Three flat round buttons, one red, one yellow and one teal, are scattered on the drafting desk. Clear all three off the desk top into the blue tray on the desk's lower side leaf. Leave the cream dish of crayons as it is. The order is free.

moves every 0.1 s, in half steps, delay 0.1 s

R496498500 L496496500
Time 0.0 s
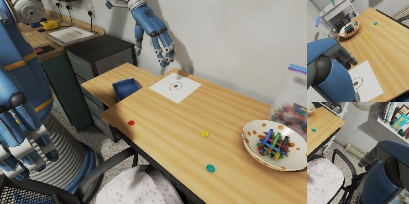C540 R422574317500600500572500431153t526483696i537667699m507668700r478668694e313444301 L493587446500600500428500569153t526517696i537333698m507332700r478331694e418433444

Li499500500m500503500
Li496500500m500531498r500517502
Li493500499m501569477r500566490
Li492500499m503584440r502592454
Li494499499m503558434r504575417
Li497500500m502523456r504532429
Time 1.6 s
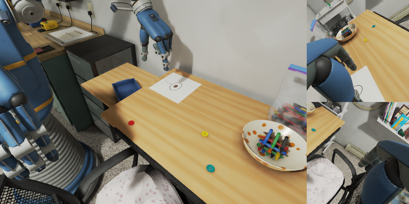C540 R422574317500600500572500431153t526483696i537667699m507668700r478668694e313444301 L501590433499600500432499573084t527501699i526352700m511430620r482435607e423439436

L563520392498510496500t500490500i500511500
L563520392498510496500t500488500i500512500
L563520392498510496500t500488500i500513500e544556456
L563520390496510494500t500490500i500512499
L565522390496510494500t500490500i502512490
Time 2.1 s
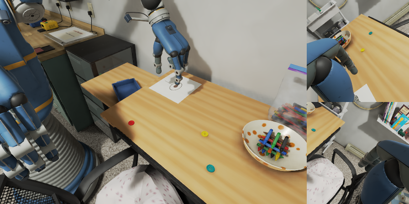C540 R422574317500600500572500431153t526483696i537667699m507668700r478668694e313444301 L514596411498600501438498579062t527489698i526370700m511430620r482435607e430447426

L565524392496510494500t500490500i503512483
L565524392496510494500t500490497i503511482
L563526392496510494500t501490492i502509490
L563528392496510494500t502490485i501503496
L563530396497510494500t502490482i501503499
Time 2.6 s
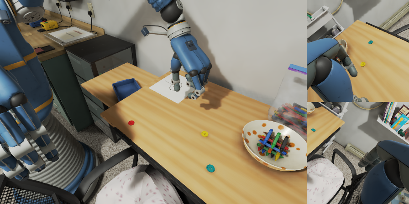C540 R422574317500600500572500431153t526483696i537667699m507668700r478668694e313444301 L530603386499600500445500584035t528472695i530390679m511430620r482435607e438462414

L562534398497510494500t501489486
L554534405496510494500t499496501i500504499m500500499r500500499
L547536418495510492500t500495504i501510497m500500495r500500496e541596482
L535534441495508492500t500501498i500499500m499500500r500501500
L523532462496506494500t501499494r500500501
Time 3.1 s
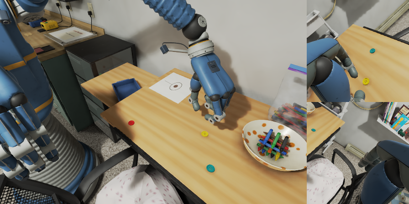C540 R422574316500600500572500431153t526483696i537667699m507668700r478668694e313444302 L544611364499600500453500588020t529459682i531397677m511430618r482435605e445483404

L510522479i499495502r500500502
Lt500498499
hold
hold
hold
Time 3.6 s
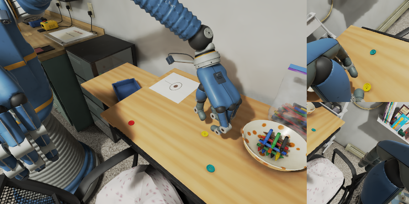C540 R422574317500600500572500431153t526483696i537667699m507668700r478668694e313444302 L547617358500600498456502590019t529457676i531393679m510430620r482435606e448490404

hold
hold
hold
L494494503
L494492503
hold
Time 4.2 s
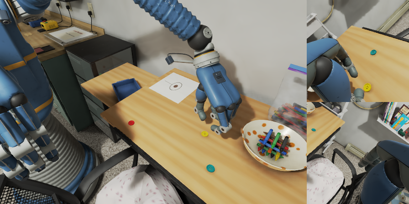C540 R422574317500600500572500431153t526483696i537667699m507668700r478668694e313444301 L547617358501600498455502590019t529457676i531393679m510430620r482435606e448489404

hold
hold
L496508496
L495522490
L493536489
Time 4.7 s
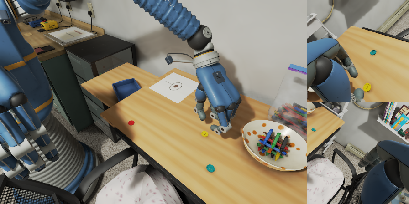C540 R422574317500600500572500431153t526483696i537667699m507668700r478668694e313444301 L547617358501600498455502590019t529457676i531393679m510430620r482435606e448489404

L493542489
L493536493
L494532497
L496522498
L496518500
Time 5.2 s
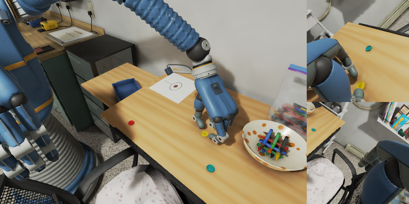C540 R422574317500600500572500431153t526483696i537667699m507668700r478668694e313444302 L547627356501600498456502590019t529457676i531393679m510430620r482435606e450496402

L496512500
L496506500
L496504502
hold
hold
Lt500496499i500504500
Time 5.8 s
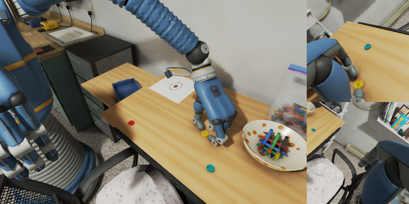C540 R422574317500600500572500431153t526483696i537667699m507668700r478668694e313444301 L547629356501600497456503590019t529457676i531394678m510430620r482435606e451498403

Lt500495500
Li500505500
Lt500497500
L494502503i500504501
Lt500498500i500504501
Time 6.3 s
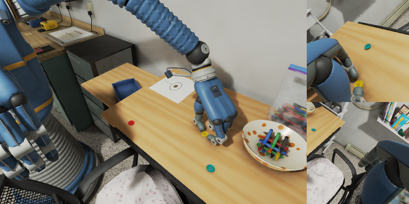C540 R422574317500600500572500431153t526483696i537667699m507668700r478668694e313444301 L547629356501600497455503589011t530451676i532398678m510430620r482435606e451498403

Lt500498500i501504501
Lt500497500i501505500
Lt500497500i500505500
Lt500497500i500504501
Lt500502500i500499501
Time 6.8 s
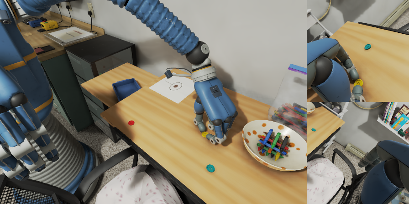C540 R422574317500600500572500431153t526483696i537667699m507668700r478668694e313444302 L547629356501600497455503589005t529448676i532403678m510430620r482435606e451498403

Lt500500499i500501499m501500498r500500498
Lt500498499i500502499m501501495r500500495
L494494503t500496499i500503499m500501495
L496486502m500500495r500500495
L496478502m500500495r500500495
L496472500m500500495r500499495
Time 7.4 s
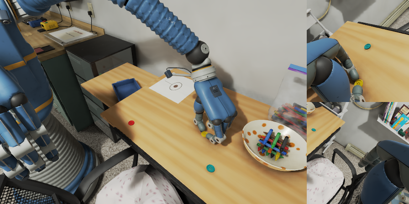C540 R422574317500600500572500431153t526483696i537667699m507668700r478668694e313444302 L547629356501600498455502589004t529448676i532404678m511431614r482435601e451497403

L496470500i501503499m500500495r500499496
L496472500m500500495r500499496
hold
L496488500t501498499m500498497r500498498
Lt501499500i500502500m500498500r500499501
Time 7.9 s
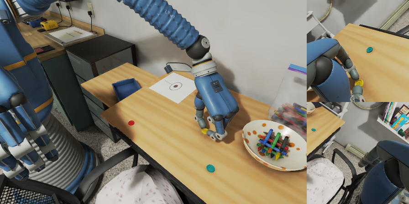C540 R422574317500600500572500431153t526483696i537667699m507668700r478668694e313444301 L547624356501600498455503589004t529448676i533404678m511431606r482434594e449494402

Lm500499502r500500502
Lm500500504r500501503
Lt500498499i500502499m500501503
hold
hold
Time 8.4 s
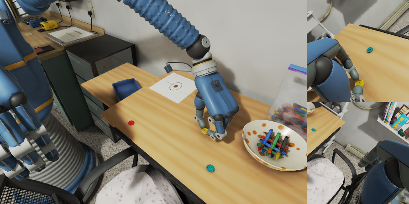C540 R422574317500600500572500431153t526483696i537667699m507668700r478668694e313444301 L547624356501600498455502590005t530448676i532404678m511430609r482434596e449494402

L496494500
hold
Lm500500501r500500501
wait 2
L490480505
L483466513
L470450527498502498500e493460517
L455446542e490446523
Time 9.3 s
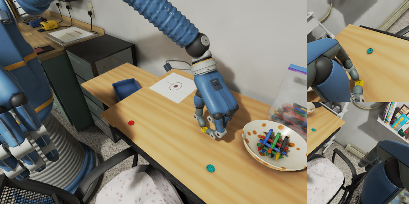C540 R422574317500600500572500431153t526483696i537667699m507668700r478668694e313444301 L546621357501600498455503589005t529448676i532404678m511430610r482434597e448491402

L437450560e487434531
L424460575t500497499i500503499m500500499
L413474584500502502500r500500499
L409486588t500496499m500499497r500499498
L409494590500502504500i501504499m500499497r500499497
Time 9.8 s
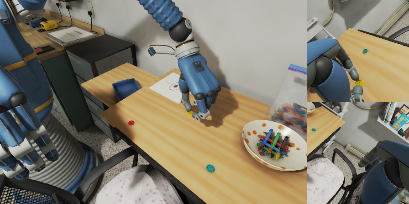C540 R422574317500600500572500431153t526483696i537667699m507668700r478668694e313444301 L530611372504600496456505590005t529448676i532404678m511430609r482434596e442467414

L409498590500502504500m500499497r500499497
L407498590i501504498m500500498
L407498588500504504500m500500498
L407498590e498472548
L407498590e498476548
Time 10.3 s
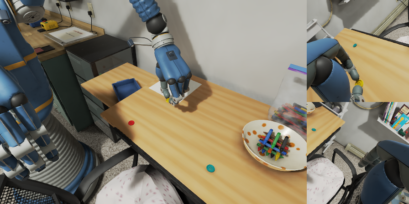C540 R422574317499600500572500431153t526483696i537667699m507668700r478668694e313444301 L510611393505600495457507590005t529448676i533405679m511429604r482432593e438455427

L407498590501502506500
L405500590500502504500
L407500590
L407500590
L407500590500504504500
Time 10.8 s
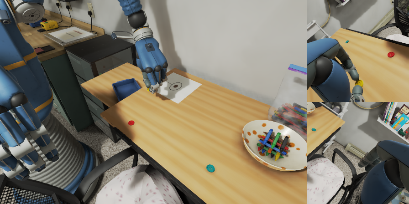C540 R422574317500600500572500431153t526483696i537667699m507668700r478668694e313444301 L491611411505600494458508590005t529448676i533404678m511429604r482432593e436449438

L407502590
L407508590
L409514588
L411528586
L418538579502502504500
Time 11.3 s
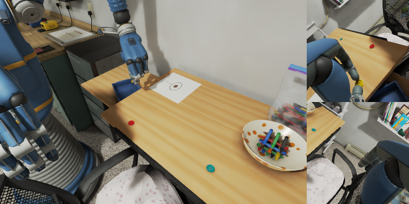C540 R422574317500600500572500431153t526483696i537667699m507668700r478668694e313444301 L470612432505600492459509591005t529448676i533404678m511429604r482432593e435446450

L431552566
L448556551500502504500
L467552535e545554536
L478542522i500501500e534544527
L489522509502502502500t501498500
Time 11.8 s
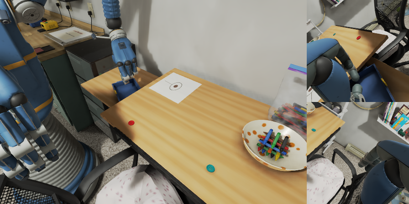C540 R422574317500600500572500431153t526483696i537667699m507668700r478668694e313444301 L456624446504600491460510591000t529445675i533408677m511429604r482432593e446458464

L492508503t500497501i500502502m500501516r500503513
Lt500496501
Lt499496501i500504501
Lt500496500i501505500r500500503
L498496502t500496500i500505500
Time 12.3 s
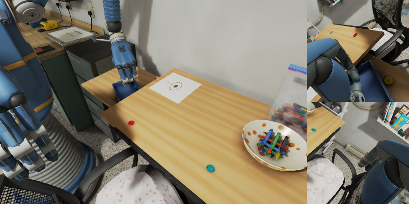C540 R422574317500600500572500431153t526483696i537667699m507668700r478668694e313444301 L455627447503600492461508592000t529440676i533411679m511430620r482435606e447459464

Lt500496500
L496496500t500496500
L490496495502506500500t500501500i500498500
L481498488504514502500t500510502i499489500
L468498479506524501500t500518501i498483499
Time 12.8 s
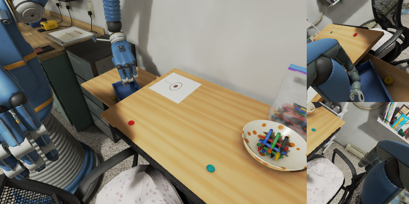C540 R422574317500600500572500431153t526483696i537667699m507668700r478668694e313444301 L455627447503600493462508592000t529437677i533413679m511430620r482436607e447459464

L455498470508532501500t500518501i498483499
L443498465508538501500
L436498461506542501500
L441500465504542502500t500501499
L451500470504544502500t500499498
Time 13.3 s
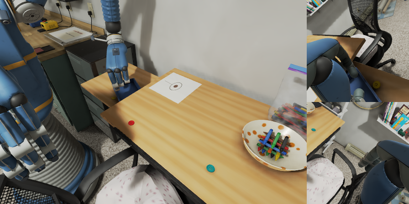C540 R422574316500600500572500431153t526483696i537667699m507668700r478668694e313444301 L444627439501600498490502599020t529458678i531393678m511430620r482436607e445457450

L468498481502552502500
L483496489500564502500
L494498499500580502500
L498498502500594502500
L500498502500606502500
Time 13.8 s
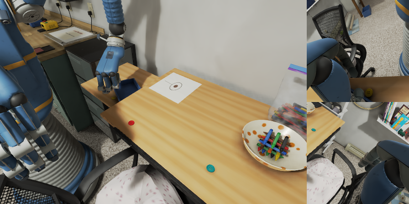C540 R422574317500600500572500431153t526483696i537667699m507668700r478668694e313444301 L438627436501600500533500595019t529456676i531393678m511430620r482436607e444458438

L498498500500616502500e484536379
L498498498502622500500
L498498500502624500500
L498498500502620500500e443524370
L498498500502614500500
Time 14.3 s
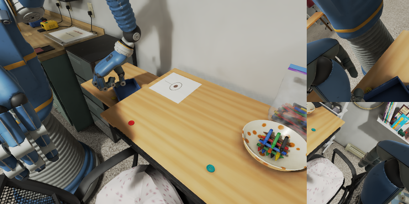C540 R422574317500600500572500431153t526483696i537667699m507668700r478668694e313444301 L438627436500600499595500531019t529457676i531393678m511430620r482436607e438464412

L498498500502604500500
L500496500502596498500
L498496500502586500500e422518406
L498496500502576500500e420522408
L496500498504562500500
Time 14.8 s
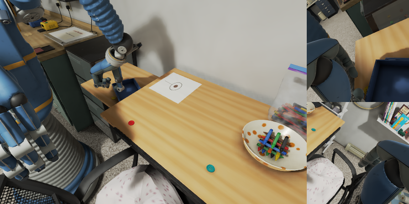C540 R422574317500600500572500431153t526483696i537667699m507668700r478668694e313444301 L438627436500600499586500450019t529457676i531393678m511430620r482436607e422466389

L492506497504550498500
L489512493506542497500
L487514493506540496500
L487514491508534495500
L485514493508528495500
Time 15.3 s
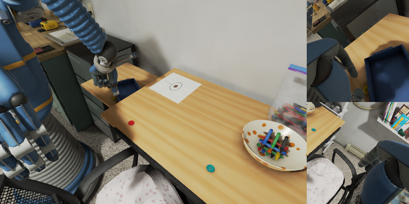C540 R422574317499600500572500431153t526483696i537667699m507668700r478668694e314444302 L437630435501600502555501416019t529456676i531393678m511430620r482436607e404471372

L488512495506522496500
L490510497504516496500
L494504497
L496500498
L498498500500500500500
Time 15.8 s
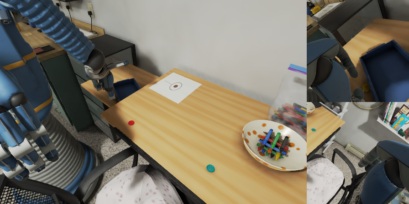C540 R422574317500600500572500431153t526483696i537667699m507668700r478668694e314444302 L435633434505600505543502410019t529456676i531393678m511430620r482436607e398475367

hold
L496496500
hold
L498504504
L501516508
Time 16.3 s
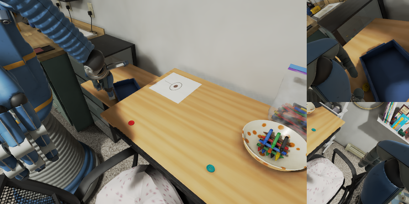C540 R422574317500600500572500431153t526483696i537667699m507668700r478668694e314444302 L435633434505600505543502410019t529456676i531393678m511430620r482436607e398475367

L503528514
L503536514
L503536512
L501532508
L500524504
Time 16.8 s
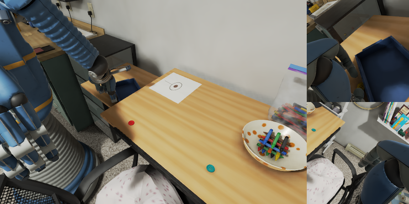C540 R422574317500600500572500431153t526483696i537667699m507668700r478668694e314444302 L437642437505600505543502410019t529456676i531393678m511430620r482436607e404482366

L496518502
L496514500
L498510500
L498506500
Lt500499500i500501500e506510499
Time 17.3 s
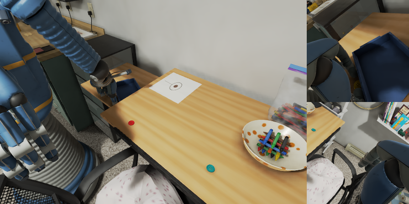C540 R422574317500600500572500431153t526483696i537667699m507668700r478668694e314444302 L436645437505600505543503410019t529456676i531393678m511430620r482436607e406485365

Lt500495501i500504501
hold
Li500504501
Lt500498500i500505500
hold
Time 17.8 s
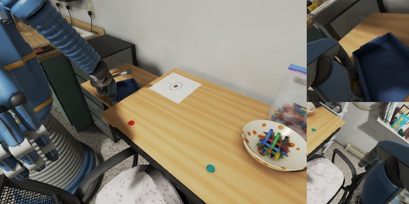C540 R422574317500600500572500431153t526483696i537667699m507668700r478668694e314444302 L436645437505600505543503410011t529452676i531398678m511430620r482436607e406485365

Lt500498500i500504500
Li500504501
Lt500497501i500504501
Lt500497501i500504501
Lt500496500i500504500
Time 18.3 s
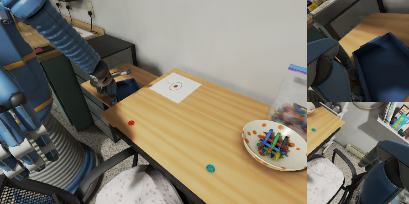C540 R422574317500600500572500431153t526483696i537667699m507668700r478668694e314444302 L436645437505600505543503410007t529450676i532403678m511430620r482436607e406485365

Lt500500499i500501499m500500499r500500499
Lt501498499i501502499m500501495r500500495
L500498498
L500490498t500497500i500503500m500501495r500500495
L498482498m500500495r500500495
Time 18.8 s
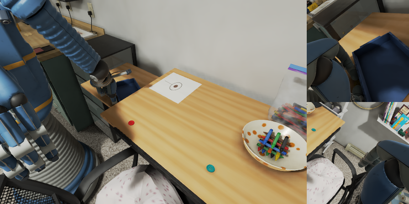C540 R422574317500600500572500431153t526483696i537667699m507668700r478668694e314444302 L437645437505600505543502410005t530449676i533404678m511431615r482435602e406485365

L494476499t500497499i500504499m500500495r500500495
L492472499i501503499m500500495r500499496
L492472499m500499496r500498498
L494478499m500499499
L496488500502500500500r500499501
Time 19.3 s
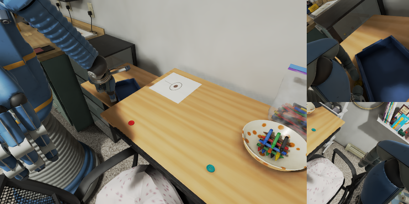C540 R422574317500600500572500431153t526483696i537667699m507668700r478668694e314444302 L436640437505600505543502410005t529449676i533404679m511430608r482434596e403481366

L498496500m500500502
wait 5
L498498500
hold
hold
hold
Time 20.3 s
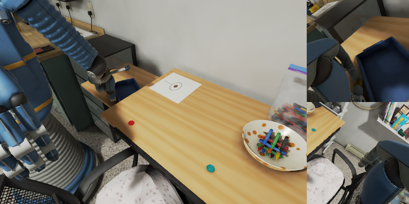C540 R422574317500600500572500431153t526483696i537667699m507668700r478668694e314444302 L436640437505600506543503410005t529449676i533404679m511430609r482433597e402481365

L498482498e503488508
L498466500498502500500e495472512
L502446502498502502500
L509436509498502504500
L536442521498502504500
L563458537496500504500
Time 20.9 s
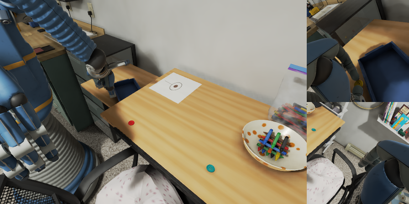C540 R422574317500600500572500431153t526483696i537667699m507668700r478668694e314444302 L437632437504600505541503409005t529449676i533404679m511430609r482433597e400474368

L584478547i500503499e561510527
L589492551498500502500t501497499m500500499e564530519
L578504546500502502500i500504498m500500498r500500499e550550498
L564512539500504500500t501496499m500499497r500500498e539562487
L540520525500504500500m500499497r500499497e522566476
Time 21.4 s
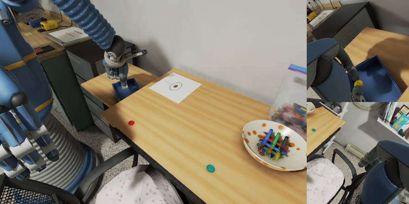C540 R422574317500600500572500431153t526483696i537667699m507668700r478668694e314444301 L455627447499600502541502409005t530449676i532405679m511430608r482433596e414476375

L523524514m500499497e516556481
L508518505r500499498e509538485
Le503520492
hold
Lt501497499r500500501
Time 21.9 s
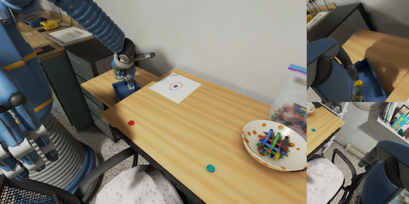C540 R422574317500600500572500431153t526483696i537667699m507668700r478668694e313444301 L460632450499600502540502408006t530449676i532405679m511428605r482432593e416482373

Li500503499m500501502r500501502
L496498500t500497499m500501504r500501503
L496510502r500501503
L497524506m500500503e509538487
L497536506e508556479
